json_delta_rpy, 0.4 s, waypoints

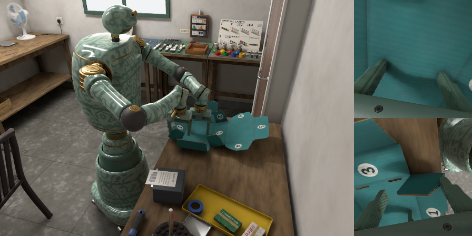R 424 -129 74, -1 9 -100, -100 2 1, 85. L 504 -18 16, 0 -14 -99, 100 -1 0, 83. Base. Camera 664 -1121 794, -21 82 -53, 97 24 0

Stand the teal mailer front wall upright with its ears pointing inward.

{"right": {"position": {"x": 55.1, "y": -0.5, "z": 19.5}, "rotation": {"roll": -0.1, "pitch": -11.1, "yaw": -1.2}, "grip": 0.77}, "left": {"position": {"x": -0.6, "y": -0.2, "z": -12.5}, "rotation": {"roll": -0.2, "pitch": 0.5, "yaw": 0.0}}, "base": {"forward": 0.1, "left": 0.0, "turn_left": 0.0}}
